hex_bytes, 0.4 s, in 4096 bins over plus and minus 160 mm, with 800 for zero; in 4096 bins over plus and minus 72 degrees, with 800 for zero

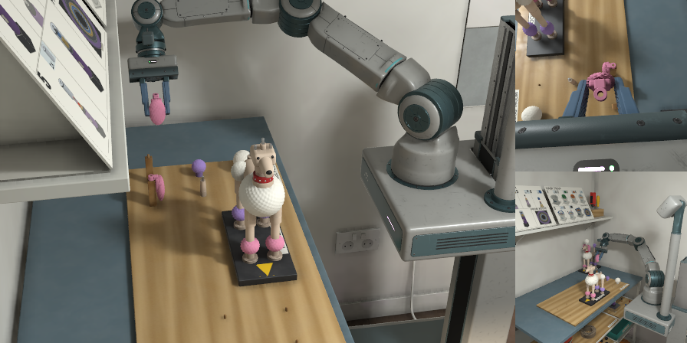R -227 819 1587, 12 78 -61, -98 0 -19, 34. Camera 1037, 0 53 85, 100 0 0

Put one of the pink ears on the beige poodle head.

6608719B17FC835807FFF
